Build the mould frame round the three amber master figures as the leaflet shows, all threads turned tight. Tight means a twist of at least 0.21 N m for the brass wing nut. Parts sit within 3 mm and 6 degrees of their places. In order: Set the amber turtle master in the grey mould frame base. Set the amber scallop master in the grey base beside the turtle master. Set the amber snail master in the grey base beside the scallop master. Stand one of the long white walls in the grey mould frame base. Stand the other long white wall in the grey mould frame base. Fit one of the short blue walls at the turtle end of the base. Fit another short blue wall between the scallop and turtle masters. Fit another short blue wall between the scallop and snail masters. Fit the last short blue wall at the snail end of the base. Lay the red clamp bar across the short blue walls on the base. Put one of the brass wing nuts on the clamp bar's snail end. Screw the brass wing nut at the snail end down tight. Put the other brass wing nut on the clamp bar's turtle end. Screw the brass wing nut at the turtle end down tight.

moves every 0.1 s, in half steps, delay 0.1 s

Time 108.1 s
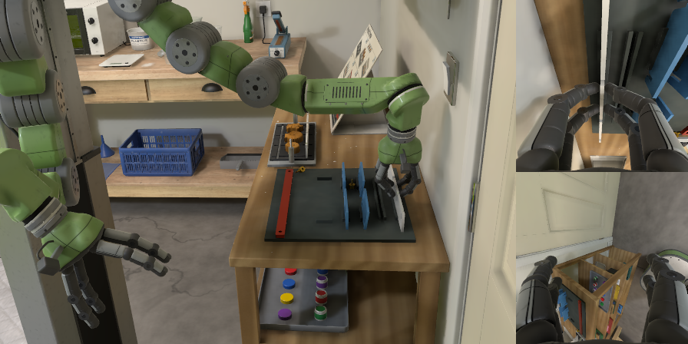C525 R438621425560580498420560499126t518426647i518574647m482574647r482426647e388607493 L569641537503597526401500510004t518510646i518490646m482490647r482509647e494576545

Lt500498499i500504498m500505498r500495498
Lt500492496i500514493m500515493r500485493
Lt500485492i500522487m500524487r500476487
Lt500483491i500524486m500525486r500474485
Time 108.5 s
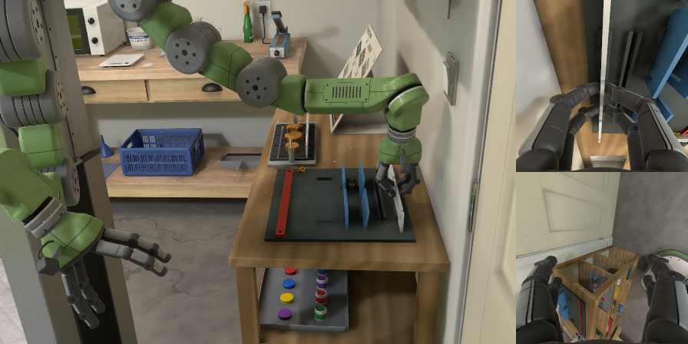C525 R438621425560580498420560499126t518426647i518574647m482574647r482426647e388607493 L569641537503597526401500510000t518508646i518492646m482491646r482507647e494576545

hold
Li500523487
Lt500485492
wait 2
L497484500
L497466500
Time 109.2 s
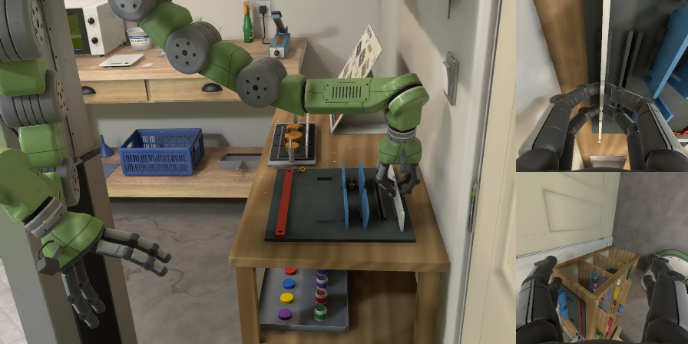C525 R438621425560580498420560499126t518426647i518574647m482574647r482426647e388607493 L569641537502597526401500510000t518507646i518492646m482492646r482507646e494576545

L498440503
L491420511498500499500
L474416540493500499500
Re500502497 L454424573486500499500e458516551
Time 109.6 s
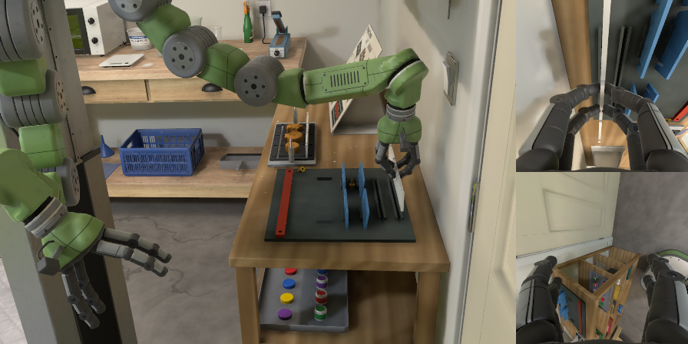C525 R438622425560580498420560499126t518426647i518574647m482574647r482426647e388607493 L568627538504597524401501510000t518507646i518492646m482492646r482507646e493575546

Re500504497 L441444596480500497500e443524567
Re500504497 L435464607476500494500e436528572
Re500506497 L433478610478500496500e433524570
Re500506497 L431486611480500497500e432510561
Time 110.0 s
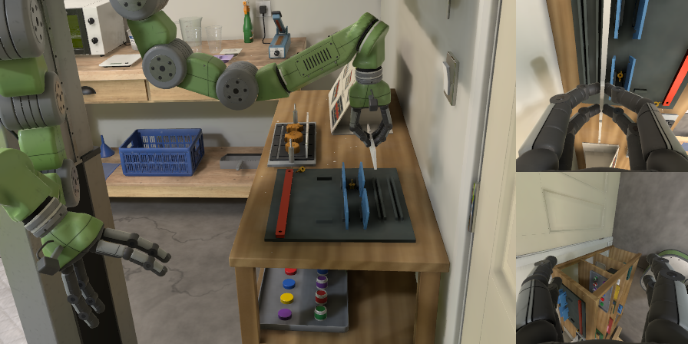C525 R438621425560580498420560499126t518426647i518574647m482574647r482426647e388607493 L555617559508599508401507510000t518507646i518492646m482492646r482507646e481581560

Re500504497 L431492608488500499500e432498551
Re500504497 L430496610e438496541
Re500504497 L429498612e444494533
Re500504497 L429500612503498502500e446490527
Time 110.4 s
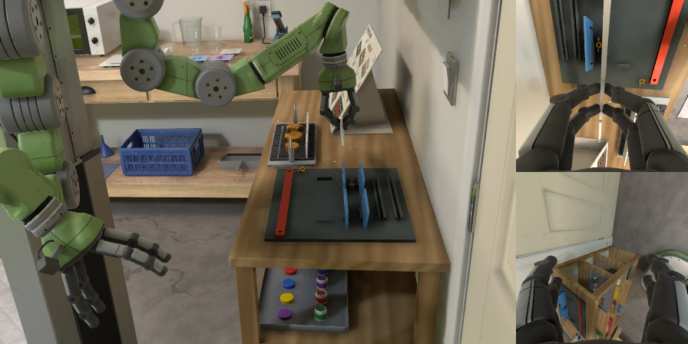C525 R438621425560580498420560499126t518426647i518574647m482574647r482426647e388608493 L541615582510599501401510510000t518507646i518492646m482492646r482507646e466583571

L430500610e452490523
L429502612505498504500
L430506610511500506500
L431512608516500505500
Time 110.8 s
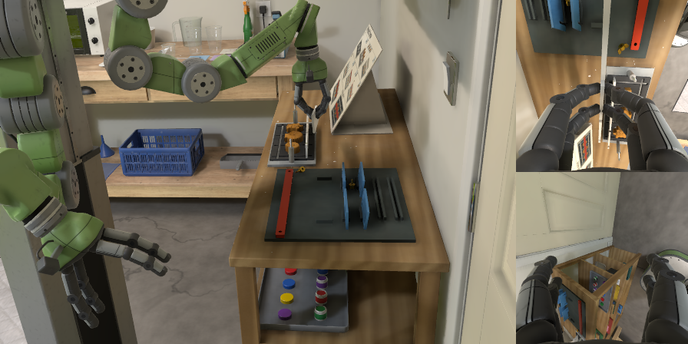C525 R438621425560580498420560499126t518426647i518574647m482574647r482426647e388608493 L526615606509600503401509509000t518507646i518492646m482492646r482507646e455581577

L433518605521498506500
L434526601522498507500
L436540595522498507500
L445550584519498505500
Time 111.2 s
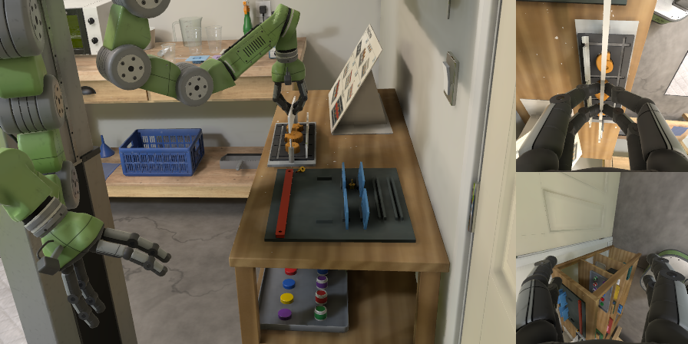C525 R438621425560580498420560499126t518426647i518574647m482574647r482426647e388608493 L512620629505598517401503510000t518507646i518492646m482492646r482507646e449584579

L459558562512500504500
L473558538508500503500
L487548517
L494534505
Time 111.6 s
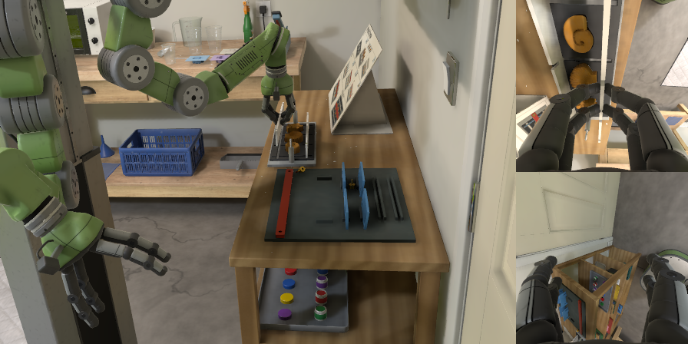C525 R438621425560580498420560499126t518426647i518574647m482574647r482426647e388608493 L505632641502597524400500509000t518507646i518492646m482492646r482507646e445590579

L497520500503500500500
L498512499
L498506499
hold
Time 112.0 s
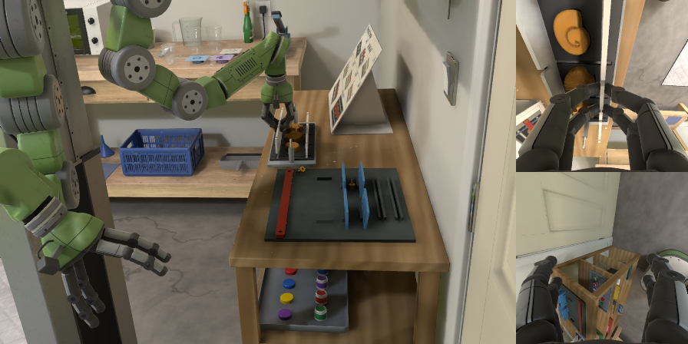C525 R438621425560580498420560499126t518426647i518574647m482574647r482426647e388608493 L504637641502597526400500509000t518507646i518492646m482492646r482507646e444593579

L497500500
L498500499
hold
hold
hold
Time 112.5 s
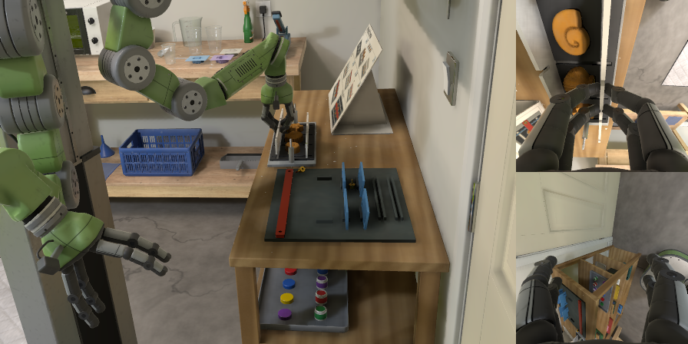C525 R438621425560580498420560499126t518426647i518574647m482574647r482426647e388608493 L504637641502597526400500509000t518507646i518492646m482492646r482507646e444593579

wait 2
L498506499
L498512499501498498500
L498512499
L498510499
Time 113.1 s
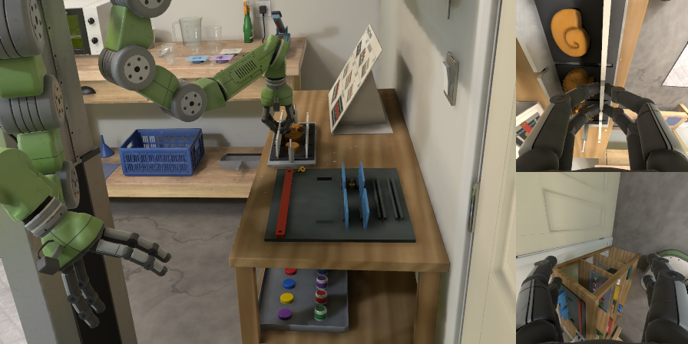C525 R438621425560580498420560499126t518426647i518574647m482574647r482426647e388608493 L504639641502596526400500508000t518507646i518492646m482492646r482507646e444594578

L498508499
L498506499
hold
L499502502
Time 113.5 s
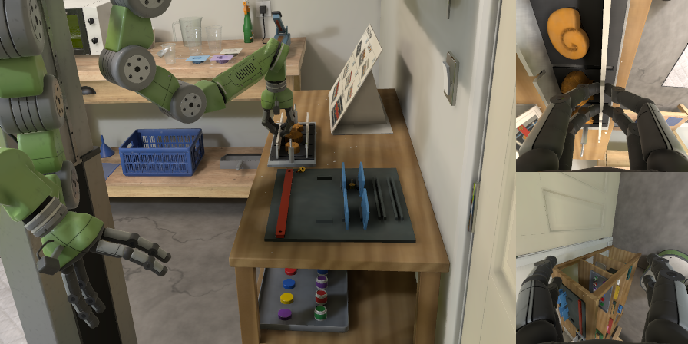C525 R438621425560580498420560499126t518426647i518574647m482574647r482426647e388608493 L504641641502596526400500508000t518507646i518492646m482492646r482507646e443594578

L499502502
L499502502
hold
hold
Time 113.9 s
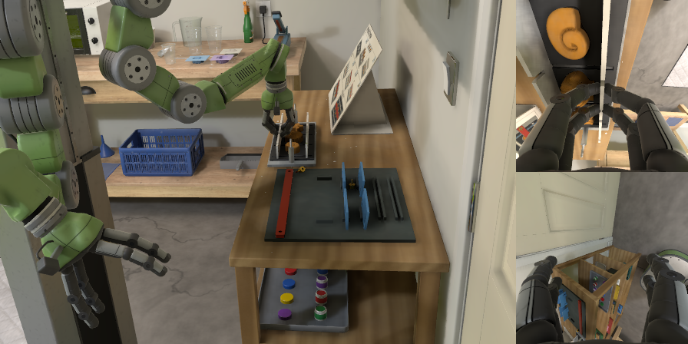C525 R438621425560580498420560499126t518426647i518574647m482574647r482426647e388608493 L505641641503596526400500508000t518507645i518492646m482492646r482507646e443595578

hold
Lt500492496i500512495m500512495r500487494
Lt500500501i500501500m500501500r500499500
Lt500501500i500499500m500499500r500501500
Lt500501500i500499500m500499500r500501500
Lt500502499i500498499m500498499r500502499
L497500500t500503499i500498499m500498499r500502499
